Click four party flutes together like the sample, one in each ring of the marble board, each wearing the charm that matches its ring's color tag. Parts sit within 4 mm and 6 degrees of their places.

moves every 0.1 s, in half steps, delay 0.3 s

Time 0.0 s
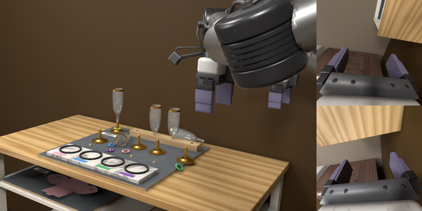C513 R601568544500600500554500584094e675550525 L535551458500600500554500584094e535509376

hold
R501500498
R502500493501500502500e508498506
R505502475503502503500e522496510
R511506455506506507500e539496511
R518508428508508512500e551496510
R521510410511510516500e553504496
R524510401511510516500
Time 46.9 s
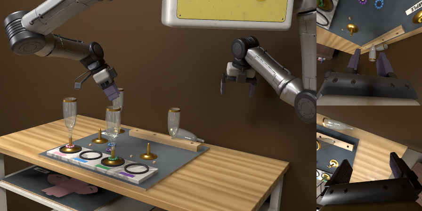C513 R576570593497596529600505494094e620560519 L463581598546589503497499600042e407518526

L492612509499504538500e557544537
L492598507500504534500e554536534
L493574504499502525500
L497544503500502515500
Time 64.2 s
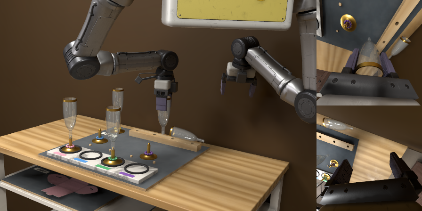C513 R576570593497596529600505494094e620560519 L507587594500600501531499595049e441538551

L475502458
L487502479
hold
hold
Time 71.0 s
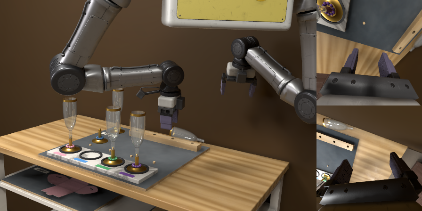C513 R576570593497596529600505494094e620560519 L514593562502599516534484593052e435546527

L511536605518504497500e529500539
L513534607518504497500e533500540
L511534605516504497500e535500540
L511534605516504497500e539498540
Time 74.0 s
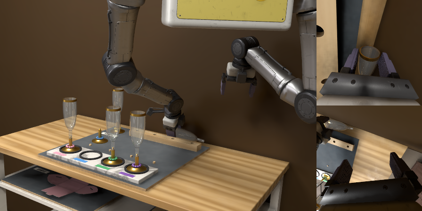C513 R576570593497596529600505494094e620560519 L522623637512585551541449575052e470544559

hold
L500496500
L499490498
L496478493499504502500
L492466486495508506500
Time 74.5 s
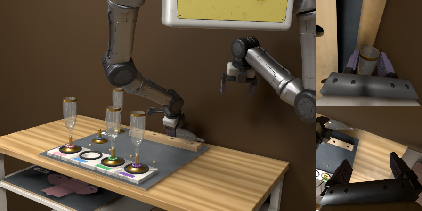C513 R576570593497596529600505494094e620560519 L522622637512585551541449575046e470544559

L484456474490514509500e446480508
L480452460485520513500
L474452449482524516500
L473456444480528518500
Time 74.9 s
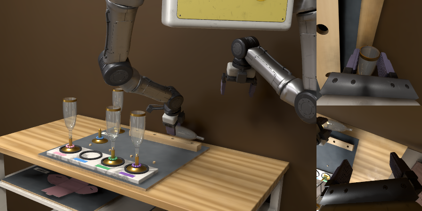C513 R576570593497596529600505494094e620560519 L522618635511586550544450575046e466543559

L470466442480528518500
L470478442480528517500
L469500440480528517500e465480502
L469520440480528518500e475486501
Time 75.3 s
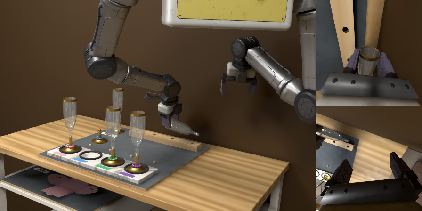C513 R576570593497596529600505494094e620560519 L517609626509592539560464571046e453538560

L468534441480528518500
L470540442480528517500
L474536449484524515500
L477530459487520512500
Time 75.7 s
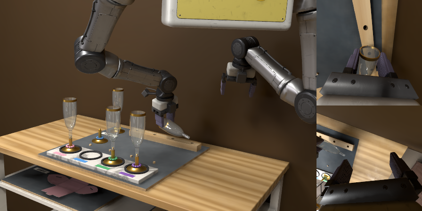C513 R576570593497596529600505494094e620560519 L511608614503597525577482561045e445534560

L484520474492512509500
L490510486495506506500
hold
hold
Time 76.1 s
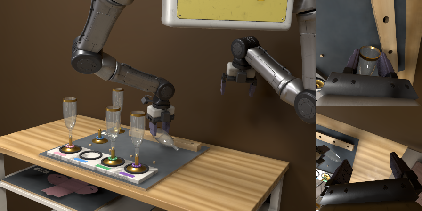C513 R576570593497596529600505494094e620560519 L505615603496599513588497548045e444534558

hold
L502504501
L502508501
L502514499
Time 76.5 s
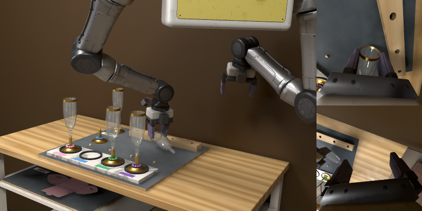C513 R576570593497596529600505494094e620560519 L504616601494599511589500545045e444534558

L500516500
L500514500
L500510500500500500517
hold
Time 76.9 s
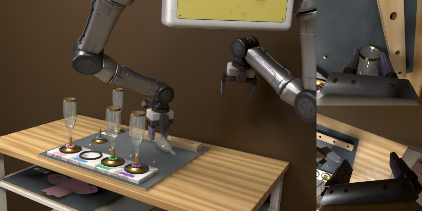C513 R576570593497596529600505494094e620560519 L504618601494599511589500545045e445535558

hold
hold
hold
hold
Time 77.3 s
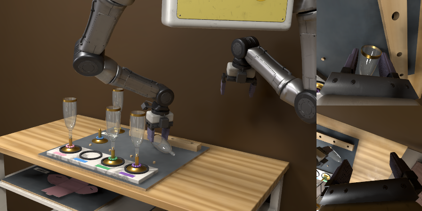C513 R576570593497596529600505494094e620560519 L504620601494599511589500545055e446536558

hold
hold
hold
hold
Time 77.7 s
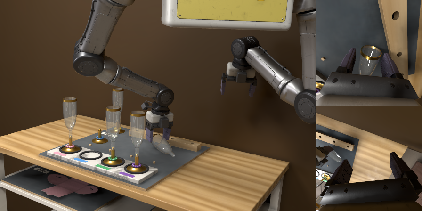C513 R576570593497596529600505494094e620560519 L504620601494599511589500545062e446536558

L502502499500500500497
L501504498498500499500
L504510493493500496500
L505518490490500495500
L507522488488498493500e511504503
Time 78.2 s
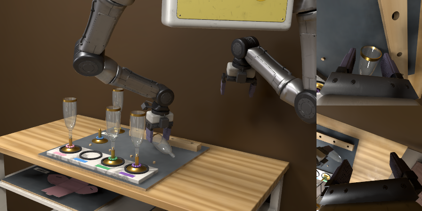C513 R576570593497596529600505494094e620560519 L504620601494599511589500545062e446536558

L505522490488498493500e511502503
L503516495492500494500e507502502
L503510495495500497500
L501504498
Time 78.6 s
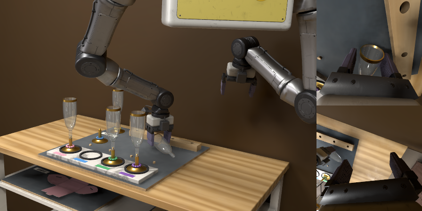C513 R576570593497596529600505494094e620560519 L505624599498600504589500546059e447537558

hold
hold
hold
L501502502500502500500
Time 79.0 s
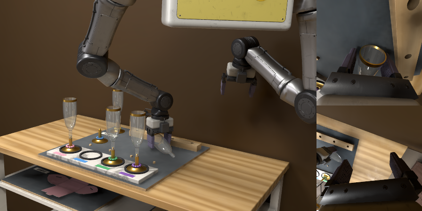C513 R576570593497596529600505494094e620560519 L506626599500600500589500546059e448537558

L502504501500504500500
L502508501
L502508499500502500480
L500506500
L498504501
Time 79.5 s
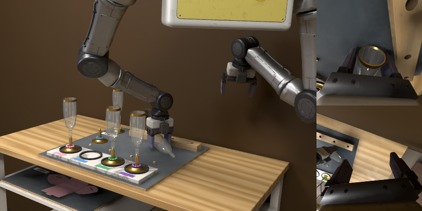C513 R576570593497596529600505494094e620560519 L506626599500600501590500545059e449537558

hold
hold
hold
hold
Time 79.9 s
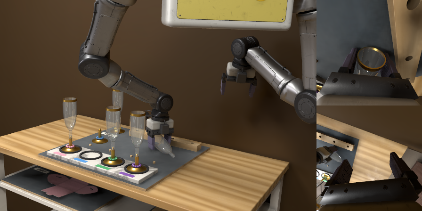C513 R576570593497596529600505494094e620560519 L506627599500600500590500544053e450538558

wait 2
L500496500
L498490501
L492478502504500501500
L483468507510500505500
L466462512519500509500
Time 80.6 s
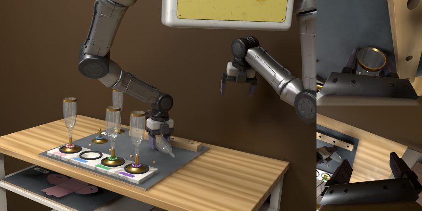C513 R576570593497596529600505494094e620560519 L506627599500600501590500544048e450538558

L453460518527500513500
L441462520532500517500
L440464522535498519500e457480488
L438466523537498518500
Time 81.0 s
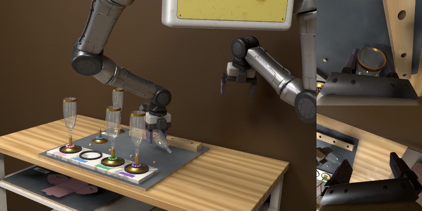C513 R576570593497596529600505494094e620560519 L501620601495599510590500544048e444535557

L436464523537500518500
L437464521535500519500
L438464523537500518500
L438464523537500518500e470486482
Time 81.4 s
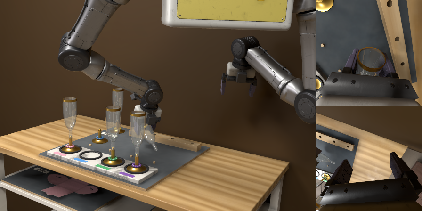C513 R576570593497596529600505494094e620560519 L489613605483592534589500545048e435532554

L437464521537500518500e470486484
L439462520537500518500e474488483
L437462521537498518500e475490480
L439460520537500518500
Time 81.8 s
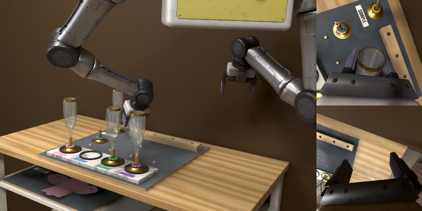C513 R576570593497596529600505494094e620560519 L476605610472578556590500545048e427529550

L437460521535500521500
L439460518535500521500
L439460520537498518500
L439460518537500518500e484490490
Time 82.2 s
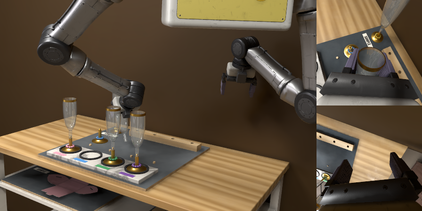C513 R576570593497596529600505494094e620560519 L463597614463556574589500545048e422526546

L441462518537500518500e488488493
L448466516532500515500
L460472512524500511500
L475482508515500508500
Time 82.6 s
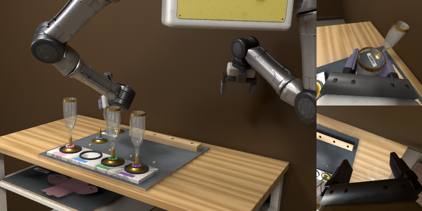C513 R576570593497596529600505494094e620560519 L452590618457534584589500545048e418524543

L487490504507498504500
hold
L500500500502500499500
hold
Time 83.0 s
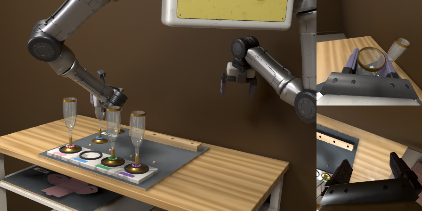C513 R576570593497596529600505494094e620560519 L443584621455513588589500545048e416523541

hold
L500502500
L500506500
L500512500
L500518500
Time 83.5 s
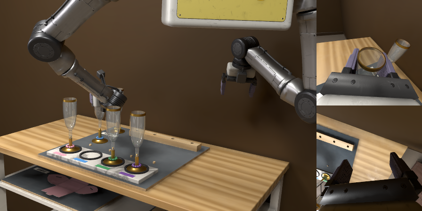C513 R576570593497596529600505494094e620560519 L443584621455512588589499545048e417523541

L500520500
L500518500
L500516500
L500518500
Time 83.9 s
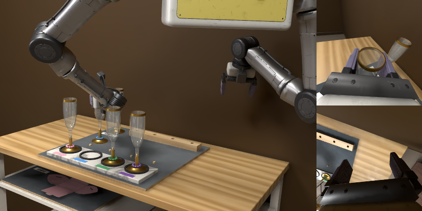C513 R576570593497596529600505494094e620560519 L443586621455512589589499545048e418524541

hold
L501516498
hold
hold
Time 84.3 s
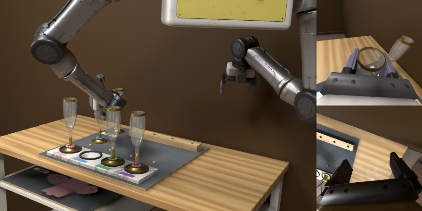C513 R576570593497596529600505494094e620560519 L443587621455512588589499546048e419525541

L501512498
L501506498
L503484497500504500500
L503456497500510500500e470468497
L501424496500518500500e451444490
L500414487500524500500e441434476
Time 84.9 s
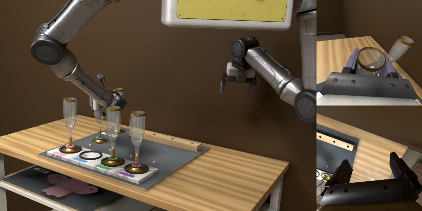C513 R576570593497596529600505494094e620560519 L443587621455512589589499545048e419525541

L504430459500530500500e441438457
L507456433502534499500e446446445
L505478407502536499500e454452437
L505494392500536500500e459456433
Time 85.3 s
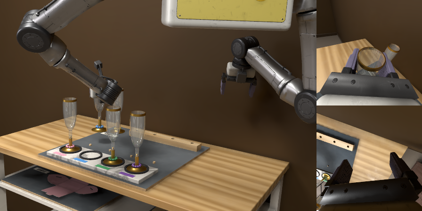C513 R576570593497596529600505494094e620560519 L443573619467513594594499533048e410516539

L506504388500532500500e468464436
L506514389500528500500e477474444
L504530394500522500500e489492457
L502546403500514500500e500510471
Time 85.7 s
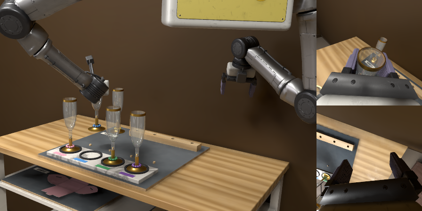C513 R576570593497596529600505494094e620560519 L445569599491513599600499509048e400506526

L501550420e507524483
L502548437500502500500
L501532462
L501518481
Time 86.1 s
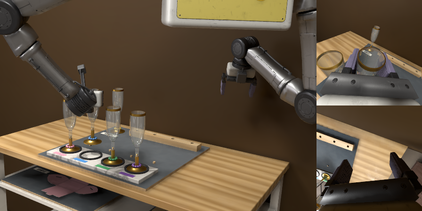C513 R576570593497596529600505494094e620560519 L445575578505513599600499495048e397503517

L498506494
hold
hold
hold
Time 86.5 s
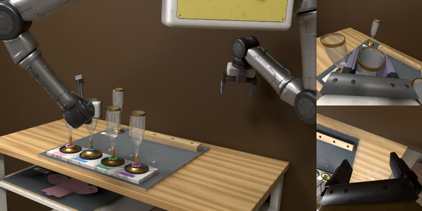C513 R576570593497596529600505494094e620560519 L445581571505512599600499495048e398507516

hold
L501504502
L501510502
L501514502502500499500
L500512500
hold
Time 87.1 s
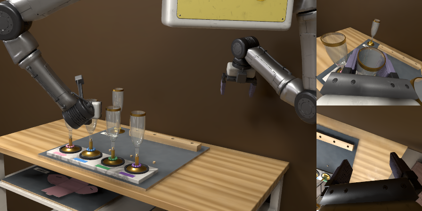C513 R576570593497596529600505494094e620560519 L445581571505513599600499495048e399508516

hold
hold
L500502500500500500514
hold
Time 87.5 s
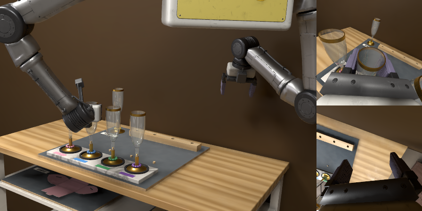C513 R576570593497596529600505494094e620560519 L445584571505512599600499495048e400510516

hold
hold
L500500500
hold
L499498498
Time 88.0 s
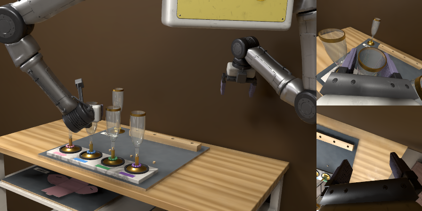C513 R576570593497596529600505494094e620560519 L445584571505512599600499495062e400510516

L500498494
L498496480
L499494461
L497484440
L497474428
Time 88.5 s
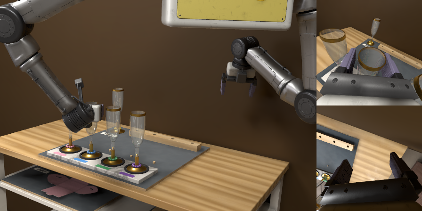C513 R576570593497596529600505494094e620560519 L445584570505512599600499495062e399510516

L496462426500500500532
L495452428
L495448435
L496452445
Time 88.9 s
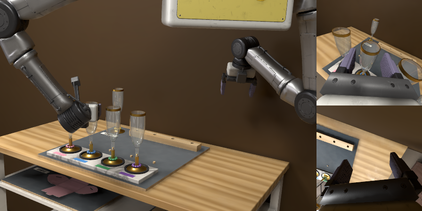C513 R576570593497596529600505494094e620560519 L445580558505512599600499495062e398507511

L499464463
L500480479
L500492492
hold
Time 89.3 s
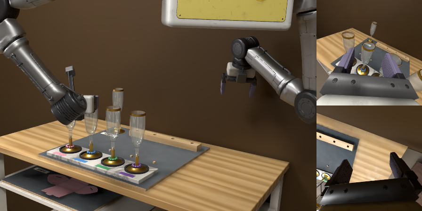C513 R576570593497596529600505494094e620560519 L444570545505512599600499495073e394499504

hold
hold
hold
hold
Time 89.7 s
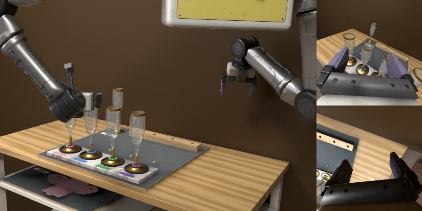C513 R576570593497596529600505494094e620560519 L444568543505512599600499495094e393496503

hold
hold
hold
hold
